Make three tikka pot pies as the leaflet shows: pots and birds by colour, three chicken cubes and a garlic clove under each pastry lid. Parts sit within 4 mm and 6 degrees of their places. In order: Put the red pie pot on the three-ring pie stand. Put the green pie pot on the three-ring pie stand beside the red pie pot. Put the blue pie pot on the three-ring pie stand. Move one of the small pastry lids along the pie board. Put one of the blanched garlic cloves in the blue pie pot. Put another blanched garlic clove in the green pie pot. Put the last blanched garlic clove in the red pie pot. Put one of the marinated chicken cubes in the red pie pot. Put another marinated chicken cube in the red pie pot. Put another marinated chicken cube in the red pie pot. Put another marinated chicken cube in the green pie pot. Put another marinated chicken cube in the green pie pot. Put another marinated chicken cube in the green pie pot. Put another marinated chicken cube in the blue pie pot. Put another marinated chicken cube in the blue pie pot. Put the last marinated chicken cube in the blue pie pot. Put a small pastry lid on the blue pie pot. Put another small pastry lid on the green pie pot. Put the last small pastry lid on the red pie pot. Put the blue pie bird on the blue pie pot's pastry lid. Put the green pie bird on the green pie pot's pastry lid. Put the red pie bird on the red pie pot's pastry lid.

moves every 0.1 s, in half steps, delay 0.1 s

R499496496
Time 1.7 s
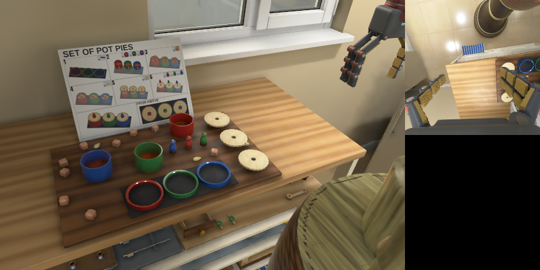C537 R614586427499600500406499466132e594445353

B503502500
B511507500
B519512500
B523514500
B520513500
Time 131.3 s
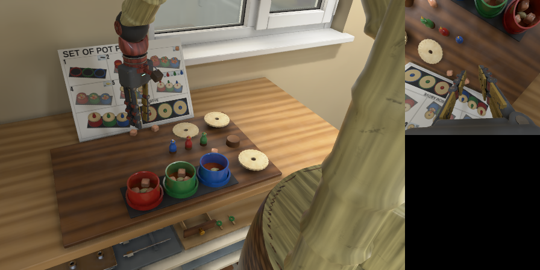C537 R461637446501600499448499414034e512500384

R455552558505454503500
R470536538503468503500
R484516522503482503500
hold
hold
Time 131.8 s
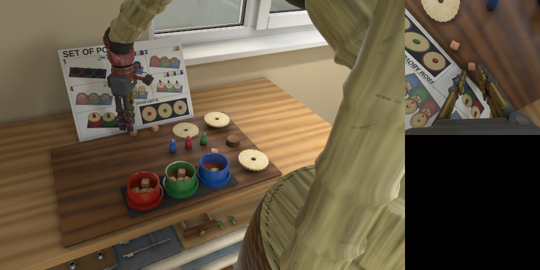C537 R449651460501600499482499402034e505522393

hold
hold
R502498499
hold
hold
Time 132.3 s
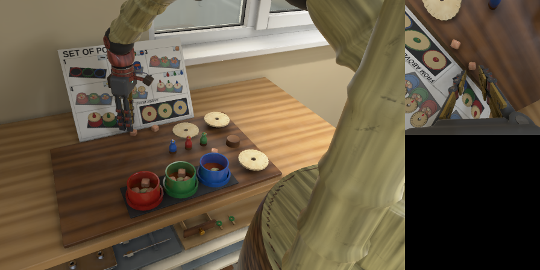C537 R449651460500600500483500402034e505522392

hold
hold
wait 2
R503494497
hold
hold
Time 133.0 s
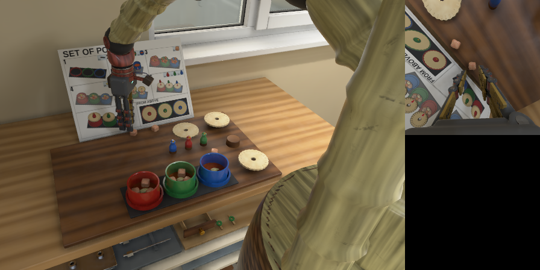C537 R449650460500600500483500402034e505521392

hold
R501502498500502500500
R499510498500504500500
R499514498
R502512499
R504512499
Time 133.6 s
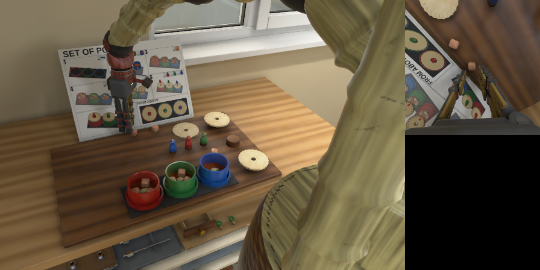C537 R449653460500600500481500402034e505524393

R505512496
R503506497
R502500499
hold
hold
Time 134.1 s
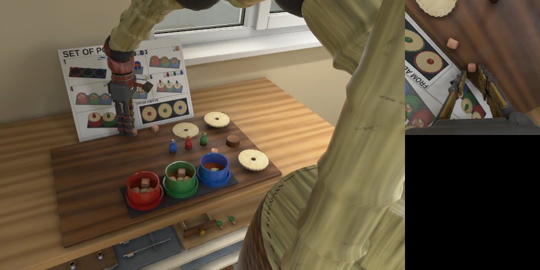C537 R449656460500600500481500402034e505526393

R503496497500500500484
hold
hold
hold
hold
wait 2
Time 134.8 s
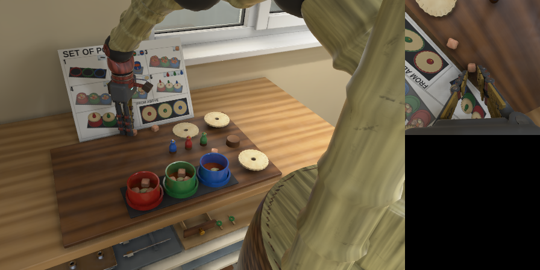C537 R449656460500600500481500402022e504526393

hold
hold
R504496499501500502497
hold
hold
hold
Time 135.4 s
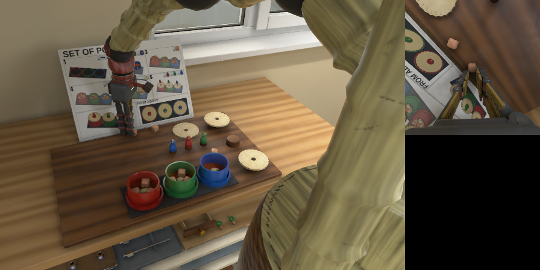C537 R449656460500600500481500402020e505526393

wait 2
R503478497
R506460494500502500500
R523434485500504500500
R545424470500506500500
R570424454500510500500
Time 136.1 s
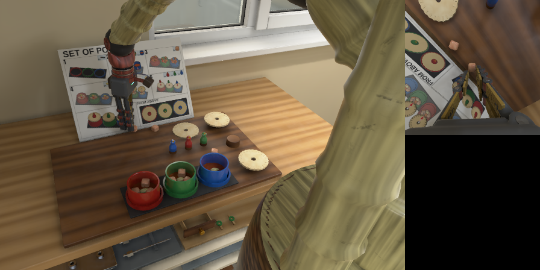C537 R450650459500600500479500402020e506518392

R588440440500514500500
R599456432499518498500
R602468431498518499500
R604482431498518499500
R604492431498518499500
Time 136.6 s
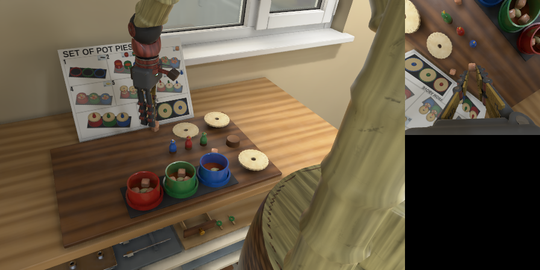C537 R473635444499600501467501406020e519492383

R606496428498516499500
R606496428498516499500
R604496429498518499500e546470473
R604498429498518499500e546474472
R600502430499516498500e544480478
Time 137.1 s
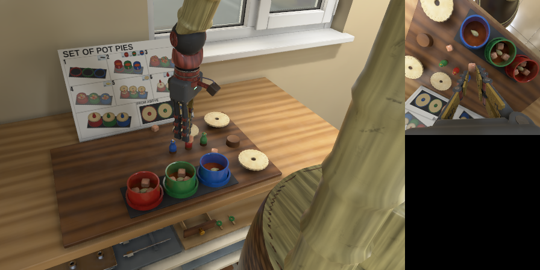C537 R500634426499600501452500412020e533479374

R593506436499516498500e538484482
R573512451498512499500
R549518468498508499500
R523510485
hold
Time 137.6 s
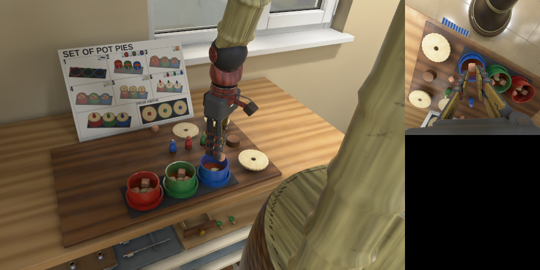C537 R521637412499600500442500419020e543475369

R502496499
hold
hold
hold
hold
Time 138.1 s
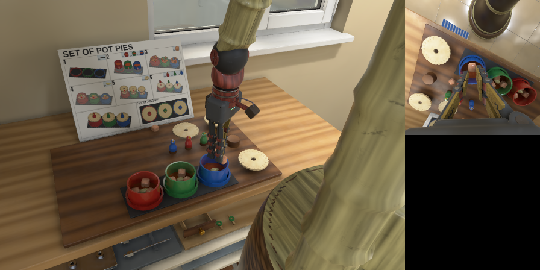C537 R522638412500600500441500419020e543475369

hold
hold
R502498499
hold
R502498499
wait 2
R502502499
R502508501
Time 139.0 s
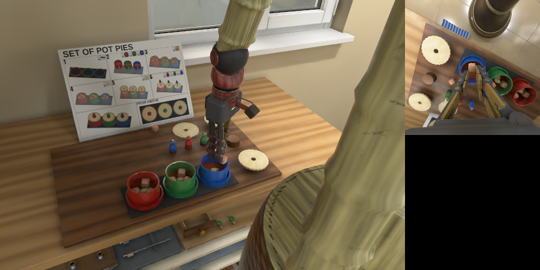C537 R522638412500600500441500419020e543475369

R502514501
R502518501
R503524497
R503526497
R502526499
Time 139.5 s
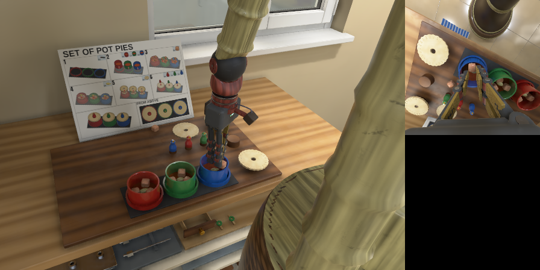C537 R522644412500600500441500419020e542479372

R502526499
R503522497
R503516497
R502508499
R502502499500500500504
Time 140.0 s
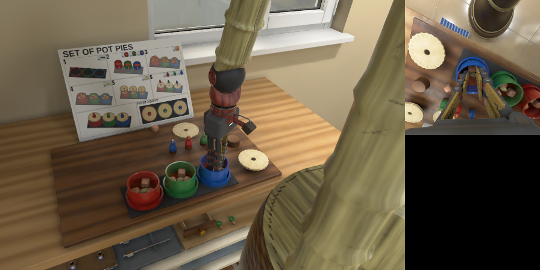C537 R522650412500600500441500419020e540484376

hold
R502498499
hold
hold
hold
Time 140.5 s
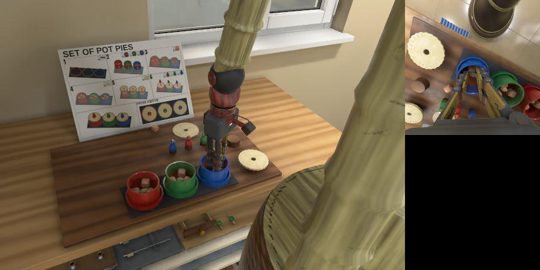C537 R522651413500600500441500419024e540485376

hold
R503482497
R503466497
R502448499
R502440499500502500509
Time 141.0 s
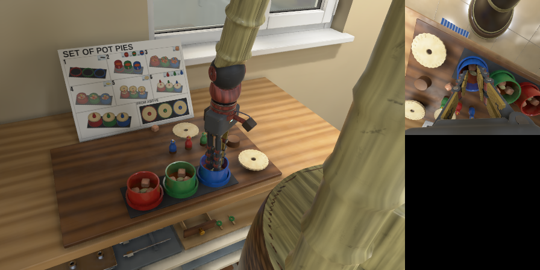C537 R522647412500600500441500419024e541482374

R496442507500508500500
R487452519500516500500
R467466541500532500500
R450478563500550500500
R438488577500562500500
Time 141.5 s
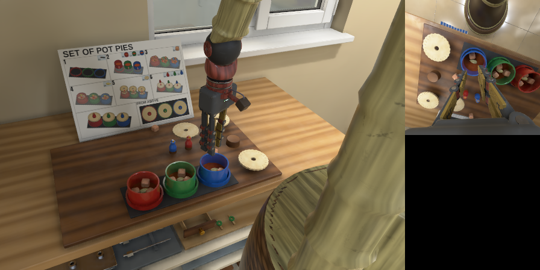C537 R516635419500600500428500431033e542474370

R431494584500568500500
R429496584501570502500
R431498584501570502500
R431504584501570502500
R430514586502570501500
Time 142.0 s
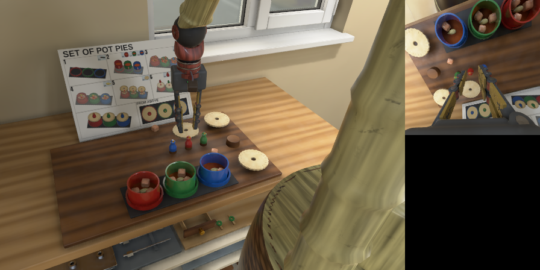C537 R497634441501600499401501487033e532484380

R430528586503570503500
R430540586503570503500
R435550580502566501500
R440554572502560501500
R456544553503546503500
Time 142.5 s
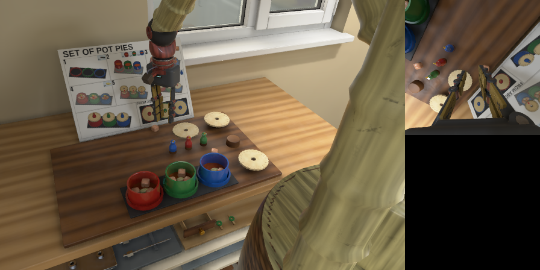C537 R478645464501600499412502548033e521505394

R474528533505530503500
R492508515
R501498502
hold
R504498499501500502500
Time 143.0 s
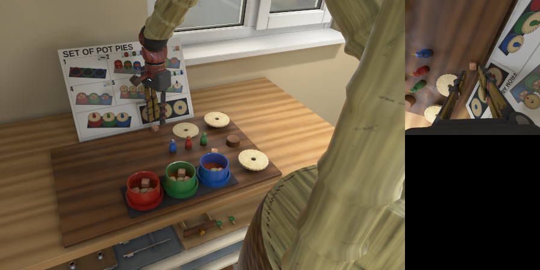C537 R472650470500600500422500563033e517517398

R502498499
hold
hold
hold
hold
hold
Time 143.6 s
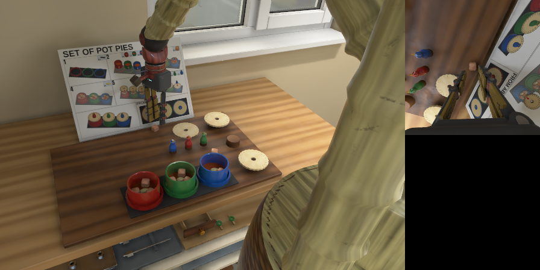C537 R472651470500600500422500563033e518517398

R504496499
R504494499
hold
hold
hold
R504502499500508500500
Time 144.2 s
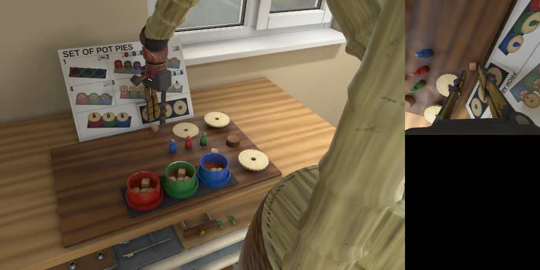C537 R472650470500600500422500563033e518517398

R504506499500514500500
R504512499500510500500
R502514499500504500500
R502516499
R502512499
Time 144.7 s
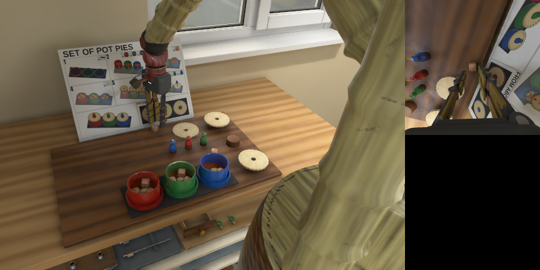C537 R472654470500600500427500568033e517519399

R504506499
R503502497
R503500497
R503498497501500502485
hold
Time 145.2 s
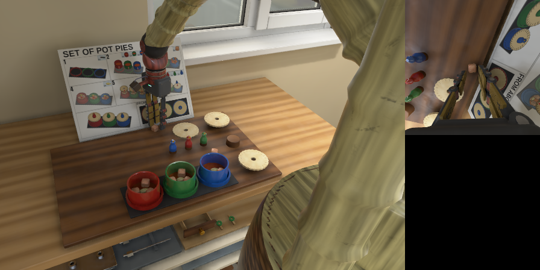C537 R472656470500600500427500568033e517521399

R504496499500500500500
hold
R501496498
hold
hold
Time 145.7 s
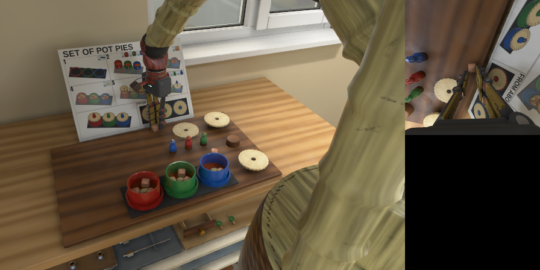C537 R472656470500600500427500568020e517521399

R504496499500500500497
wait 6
R503478497
R505460494
R516436478501504502500
R533424457500508500500
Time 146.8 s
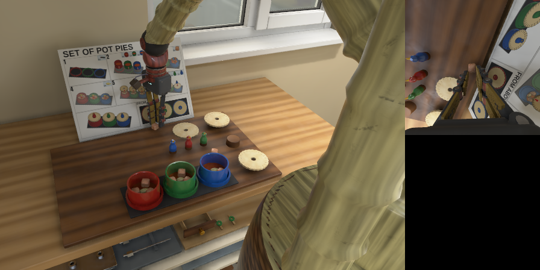C537 R473653470500600500427500568020e518518398

R551424434500514500500
R566438413500518500500
R575454404498520501500
R577468402498520499500
R575482402498520499500
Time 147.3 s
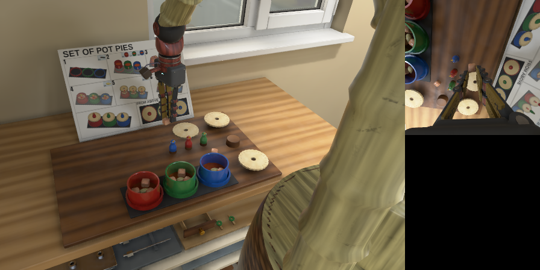C537 R486636452499600501436499577020e526492387

R574492400498520499500
R576498400498520499500
R576500400498520499500
R573502405498520499500
R568506413498518499500
